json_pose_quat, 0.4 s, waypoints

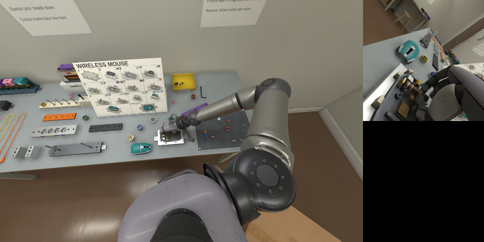R 373 -32 28, 8 24 -97, 29 92 26, 0, tips 15 30 90, 16 47 91, 5 37 58, -8 34 52. Base. Head -20 64. Camera 109 -23 685, 42 -15 -90, -34 -94 0
{"arm": {"position": [0.373, -0.032, 0.028], "rotation": [0.023, 0.153, 0.979, 0.129], "gripper": 0.000, "thumb": [0.015, 0.030, 0.090], "index": [0.016, 0.047, 0.091], "middle": [0.005, 0.037, 0.058], "ring": [-0.008, 0.034, 0.052]}, "base": [0.000, 0.000, 0.000], "head": [-0.345, 1.109]}

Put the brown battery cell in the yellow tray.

{"arm": {"position": [0.407, -0.055, 0.048], "rotation": [0.030, 0.205, 0.970, 0.128], "thumb": [0.015, 0.035, 0.087], "index": [0.016, 0.042, 0.089], "middle": [0.005, 0.037, 0.054], "ring": [-0.008, 0.034, 0.049]}}
